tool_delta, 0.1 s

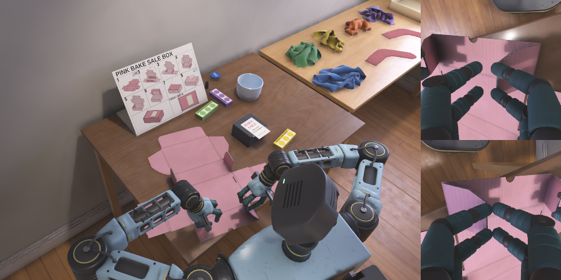R 199 1020 633, -38 91 -17, -83 -42 -37, 0, tips 18 -6 126, 19 9 128, -19 9 128, -19 -6 126. L 65 1017 572, 38 91 17, -83 42 -37, 9, tips 19 8 128, 19 -18 131, -19 -18 131, -19 7 128. Base. Camera 1093, 5 73 68, 100 -7 0

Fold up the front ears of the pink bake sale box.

R500506535500500500513t500490505i500507503m500506503r500489505 L499496535500500500515t499516505i500500500m500500500r500515505 B500500500
